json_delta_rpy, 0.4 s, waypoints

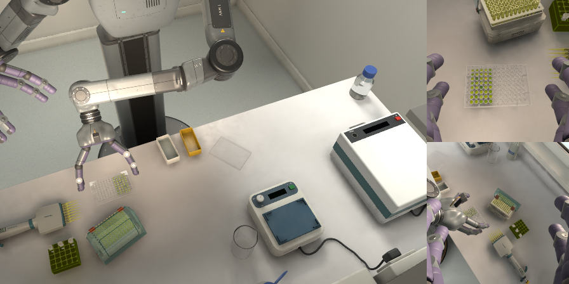R 419 -388 386, 60 50 -63, 77 -58 27, 151, tips 22 -87 176, 22 87 176, -22 87 176, -22 -87 176. L 479 -256 75, 69 -4 -72, -6 -100 0, 148, tips 22 84 176, 22 -84 176, -22 -84 176, -22 84 176. Camera 1127 -255 1123, -50 28 -82, 41 91 6

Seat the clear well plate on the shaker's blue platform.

{"right": {"position": {"x": 0.2, "y": 0.2, "z": 0.0}}, "left": {"position": {"x": 12.3, "y": 0.6, "z": -20.5}, "rotation": {"roll": 0.1, "pitch": 0.1, "yaw": 3.1}, "thumb": {"thumb_x": 0.0, "thumb_y": -0.1, "thumb_z": 0.0}, "index": {"index_x": 0.0, "index_y": 0.3, "index_z": 0.0}, "middle": {"middle_x": 0.0, "middle_y": 0.5, "middle_z": -0.5}, "ring": {"ring_x": 0.0, "ring_y": 0.3, "ring_z": -0.1}}}
